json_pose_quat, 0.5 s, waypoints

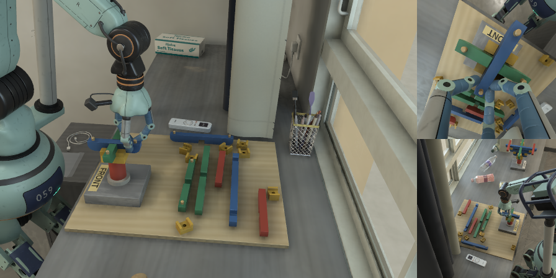R 329 41 957, -4 -5 -100, -32 95 -3, 16, tips 0 -21 145, 8 11 142, -7 11 142. Base. Camera 801 -591 1466, -33 77 -54, 91 41 3
{"arm": {"position": [0.329, 0.041, 0.957], "rotation": [0.022, 0.160, -0.987, 0.020], "gripper": 0.016, "thumb": [0.000, -0.021, 0.145], "index": [0.008, 0.011, 0.142], "middle": [-0.007, 0.011, 0.142]}, "base": [0.000, 0.000, 0.000]}

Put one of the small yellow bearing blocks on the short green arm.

{"arm": {"position": [0.328, 0.042, 0.975], "gripper": 0.035, "thumb": [0.000, -0.027, 0.146], "index": [0.022, 0.014, 0.146], "middle": [-0.022, 0.013, 0.147]}}
